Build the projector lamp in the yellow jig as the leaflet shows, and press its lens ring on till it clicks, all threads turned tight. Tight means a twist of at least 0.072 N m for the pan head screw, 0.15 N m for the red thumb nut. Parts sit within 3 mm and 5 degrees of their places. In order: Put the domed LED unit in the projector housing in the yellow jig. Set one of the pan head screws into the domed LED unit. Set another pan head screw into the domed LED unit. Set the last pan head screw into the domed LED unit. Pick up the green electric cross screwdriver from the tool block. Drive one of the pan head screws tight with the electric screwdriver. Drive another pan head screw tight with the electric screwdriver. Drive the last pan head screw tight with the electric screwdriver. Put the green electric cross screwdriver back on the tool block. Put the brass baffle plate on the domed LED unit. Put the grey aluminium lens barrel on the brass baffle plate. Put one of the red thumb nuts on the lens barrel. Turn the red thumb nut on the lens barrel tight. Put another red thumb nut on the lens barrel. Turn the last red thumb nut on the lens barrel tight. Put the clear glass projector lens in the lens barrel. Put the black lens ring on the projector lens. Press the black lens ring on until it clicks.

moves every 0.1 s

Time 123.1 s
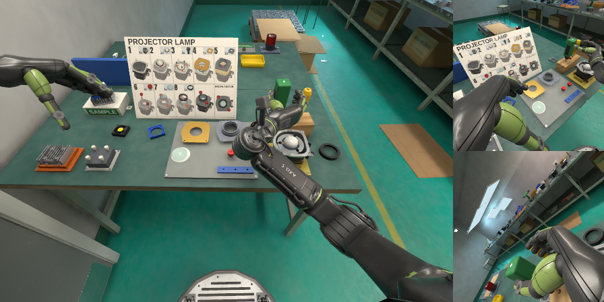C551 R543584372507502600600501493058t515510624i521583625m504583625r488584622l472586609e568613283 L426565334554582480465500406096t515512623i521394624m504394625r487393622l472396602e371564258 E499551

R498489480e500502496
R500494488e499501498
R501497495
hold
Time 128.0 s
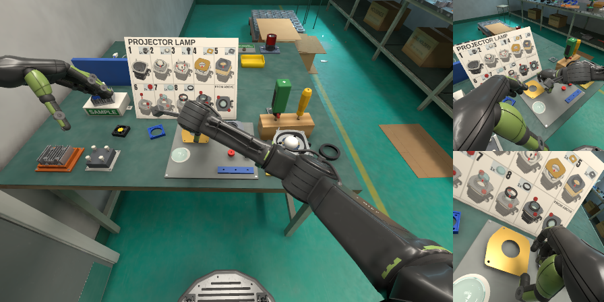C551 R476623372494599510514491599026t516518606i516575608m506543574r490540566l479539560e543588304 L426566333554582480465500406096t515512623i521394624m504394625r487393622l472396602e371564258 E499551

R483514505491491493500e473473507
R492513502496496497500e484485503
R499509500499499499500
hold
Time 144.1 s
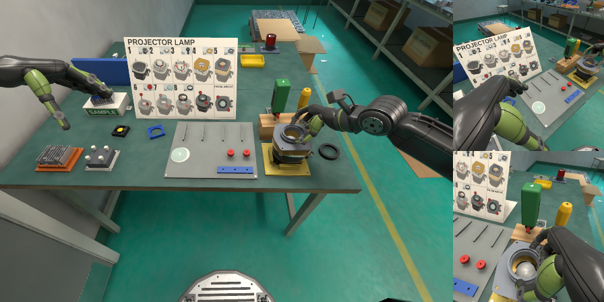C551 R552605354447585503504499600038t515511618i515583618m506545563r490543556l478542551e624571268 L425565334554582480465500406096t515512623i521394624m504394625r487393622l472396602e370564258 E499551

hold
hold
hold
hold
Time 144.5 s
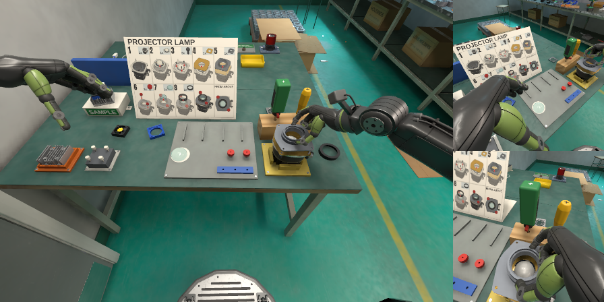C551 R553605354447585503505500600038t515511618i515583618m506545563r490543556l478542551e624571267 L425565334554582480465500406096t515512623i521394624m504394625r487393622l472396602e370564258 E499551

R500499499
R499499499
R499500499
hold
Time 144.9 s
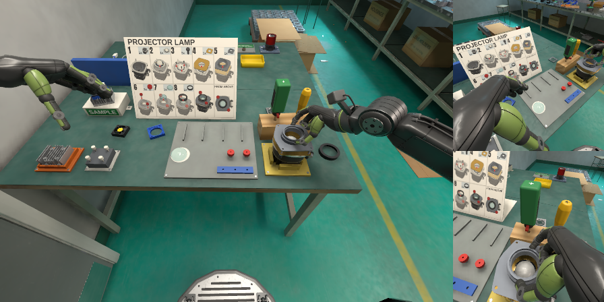C551 R553605354447585503505500600038t515511618i515583618m506545563r490543556l478542551e624571268 L425565334554582480465500406096t515512623i521394624m504394625r487393622l472396602e370564258 E499551

hold
hold
R502499499501501503500
R503499498502502505500
R502498498501502504500
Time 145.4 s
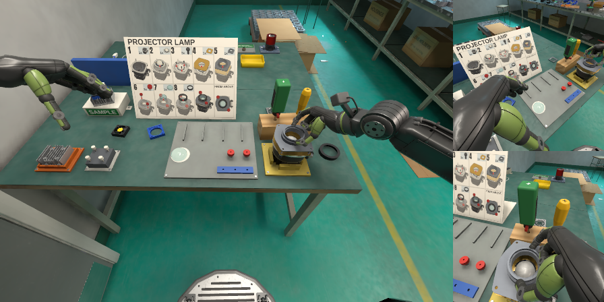C551 R553605354444582505506498600038t515511618i515583618m506545563r490543556l478542551e625571266 L425565334554582480465500406096t515512623i521394624m504394625r487393622l472396602e370564258 E499551

R501498499
hold
hold
R500502499
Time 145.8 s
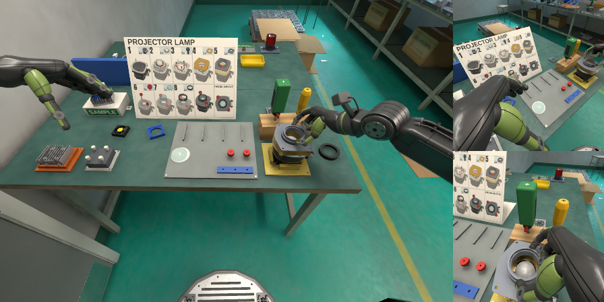C551 R553605354443582505507499600038t515511618i515583618m506545563r490543556l478542551e625571266 L425565334554582480465500406096t515512623i521394624m504394625r487393622l472396602e370564258 E499551

R500505499500499499500
R500506499t503510499l500500499
R500506499
R500506499e500500500
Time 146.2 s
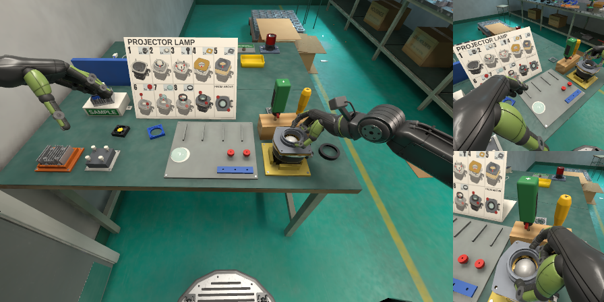C551 R553609354444583504506499600038t516510618i515583618m506545563r490543556l478542551e625572266 L425565334554582480465500406096t515512623i521394624m504394625r487393622l472396602e370564258 E499551

R501505499e501497500
R501502499e501499499
Rt500511499
hold
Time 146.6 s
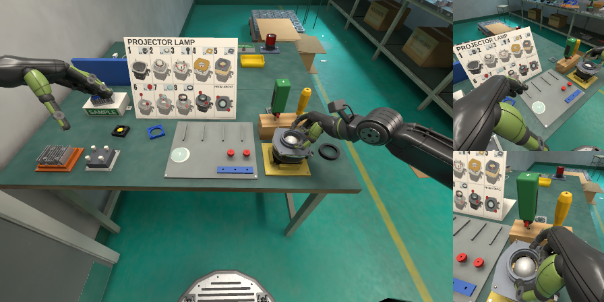C551 R553610354444583505506499600038t516510618i515583618m506545563r490543556l478542550e625572266 L425565334554582480465500406096t515512623i521394624m504394625r487393622l472396602e370564258 E499551

R500499499
Rt500508499i500493499
Rt500503500i500497500
Rt501499502i500501502
Rt501497505i500503506
Rt501497506i501504507
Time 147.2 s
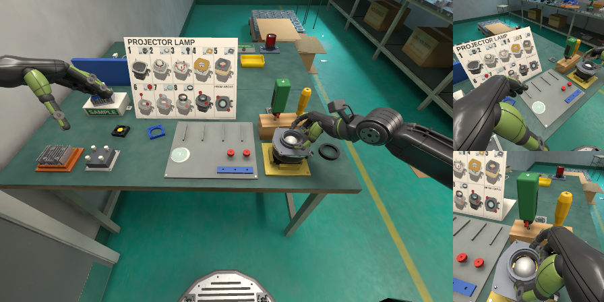C551 R553610354444583505506499600042t516508620i515585621m506545563r490543556l478542550e625572266 L425565334554582480465500406096t515512623i521394624m504394625r487393622l472396602e370564258 E499551

R500500499t495496504i500506505m500499505r500498504l501498503
Rt497496502i500505503m500498507r500499503l500499503
Rt500495500i500503500m500499509r500498507l501498506
Rt502497500m500500506r500499504l501499503
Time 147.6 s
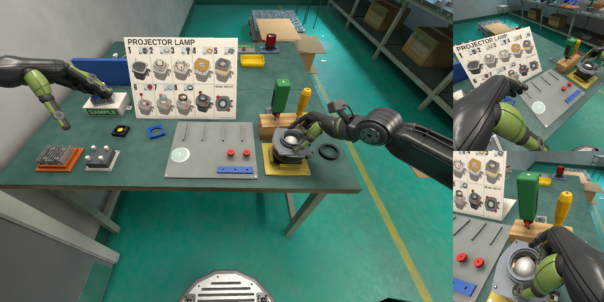C551 R553610354444583504506499600050t514503625i515592626m506543570r490542560l478540554e625572266 L425566334554582480465500406096t515512623i521394624m504394625r487393622l472396602e370564258 E499551

Ri500499499m500501504l501498503
R500498499r500500502l501499503
R501493499l500500503
R500486499m500500501r500500502
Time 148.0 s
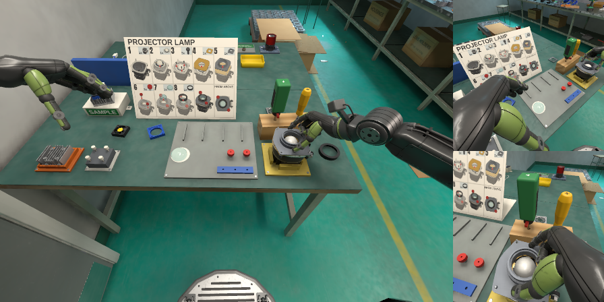C551 R553609354444583504506499600051t515501625i515591625m506544573r490541564l479539558e625572266 L425565334554582480465500406096t515512623i521394624m504394625r487393622l472396602e370564258 E499551

R495478500501499498500r500500502
R487475500501496494500
R473482501502492487500r500499501
R461491502502488481500
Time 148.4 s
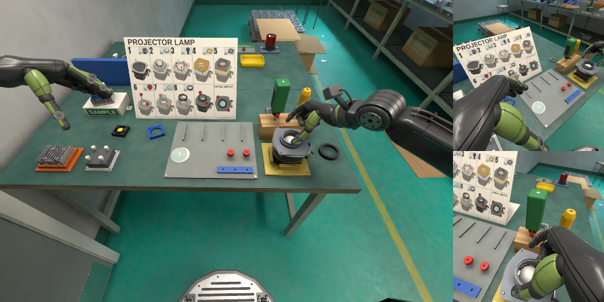C551 R547601354452588503500497600051t515501625i515591625m506544574r490541566l478539559e622571272 L425565334554582480465500406096t515512623i521394624m504394625r487393622l472396602e370564258 E499551

R458497502502487481500
R463498501503489483500
R472498500502492487500
R482498499501494491500
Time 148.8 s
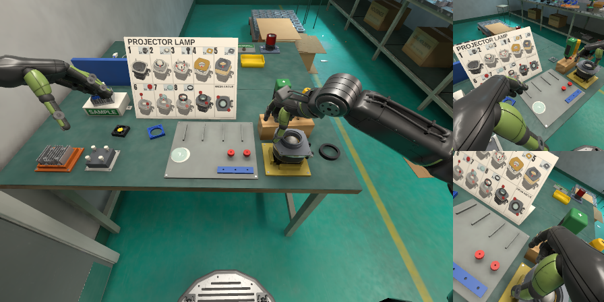C551 R533601355475597499483496598051t515501625i515591625m506544574r490540566l478539559e611572287 L426566333554582480465500406096t515512623i521394624m504394625r487393622l472396602e371564258 E499551

R492499499
R498499499501499499500
hold
R501499499500500500500
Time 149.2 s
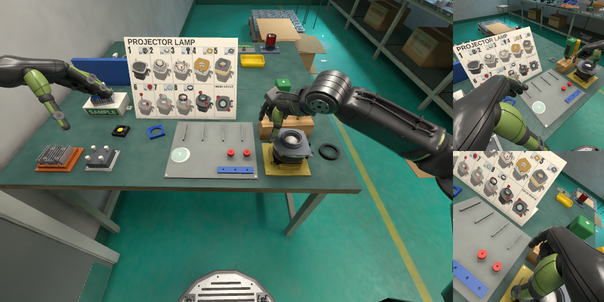C551 R530600355479598499480496598051t515501625i515591625m506544574r490540566l478539559e608572290 L425565333554582480465500406096t515512623i521394624m504394625r487393622l472396602e370564258 E499551

hold
hold
Rt500499500i501503500m500500504
Rt500495500i504507500m499505522
Rt500490499i506512499m498524542
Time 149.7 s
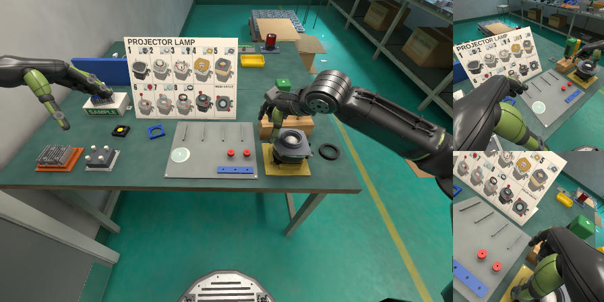C551 R530600355479598499480497598057t515498625i517596625m506545588r490540566l478539559e608572290 L425566333554582480465500406096t515512623i521394624m504394625r487393622l472396602e371564258 E499551

Rt500488498i507511499m498554544
Rm499552527
Rm503539508
Rm502517500
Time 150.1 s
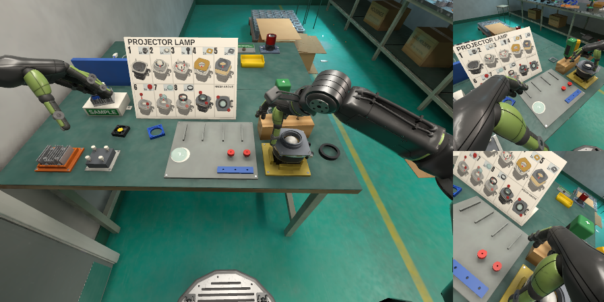C551 R530600355479598499480497598096t515488623i523606624m505602625r490540566l478539559e608572290 L425566333554582480465500406096t515512623i521394624m504394625r487393622l472396602e371564258 E499551

hold
hold
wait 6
R493498499501498497500t500508502i500496501m500494500
R485499499501496493500t500518502i500489501m500487500e486494515
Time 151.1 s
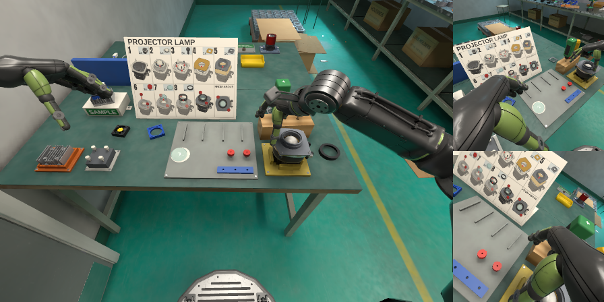C551 R529600355481598499479497598096t515489623i523604625m506605625r490540566l478539559e607571291 L425565334554582480465500406096t515512623i521394624m504394625r487393622l472396602e370564258 E499551

R479512499502494490500i501487500m500487500
R478528500502494489500t500512500i501489500m500487500
R481538499502495490500t500510500i500489500m500488501
R486539499502496492500t500513500i500487500m500488500
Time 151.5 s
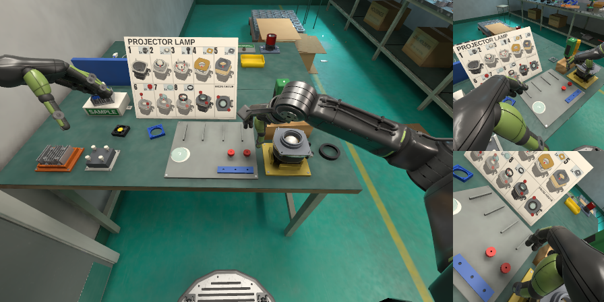C551 R521611356496600500471499596066t515508625i524589625m506587625r490540566l478539559e599574297 L426565333554582480465500406096t515512623i521394624m504394625r487393622l472396602e371564258 E499551

R492532498501497496500t500513500i500488500m500488500
R497522499i500488500m500489500
R500511499500500500500t501504499i500497500m500496499l501500500
Rt502523494i499488498m500488497r500501498l501500498
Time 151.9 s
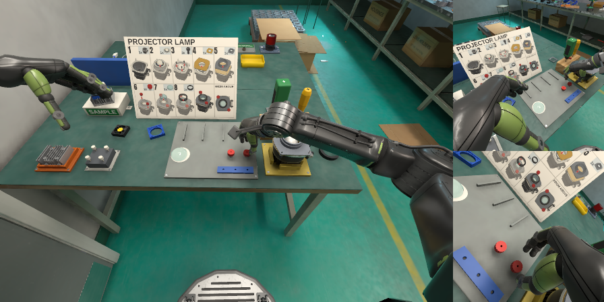C551 R519621356500600501468499595039t515520624i524574626m506574625r490540566l478539559e595579297 L426565333554582480465500406096t515512623i521394624m504394625r487393622l472396602e371564258 E499551

Rt500506499i500495499m500496499r500501500l501500500
Rt502521494i499486497m500488497r500500498l500500499
Rt499488503i500504501m500504502r500500501l500500501
Rl500500501
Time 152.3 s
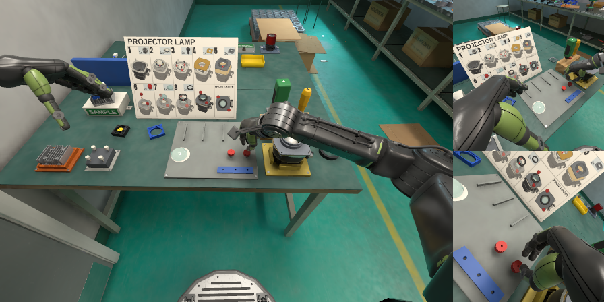C551 R519621356500600501468499595014t516536621i523564624m506565623r490540564l479539558e595579297 L426565333554582480465500406096t515512623i521394624m504394625r487393622l472396602e371564258 E499551

hold
R502498499r500500501
hold
hold
